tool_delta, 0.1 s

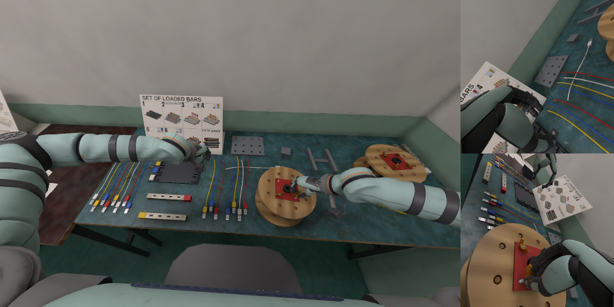R 244 517 248, 0 100 0, -68 0 73, 6, tips 13 31 104, 21 50 105, 5 48 105. L -107 487 365, 0 100 0, -39 0 -92, 40, tips 13 -13 105, 20 -65 105, 6 -66 105. Base. Head 3 49. Camera 659, 0 76 65, 100 0 0

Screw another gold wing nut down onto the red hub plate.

R500496502500500500494t501508497i499495498m500496498 L500500500500500500501t500500500i500500500m500500500 B500500500
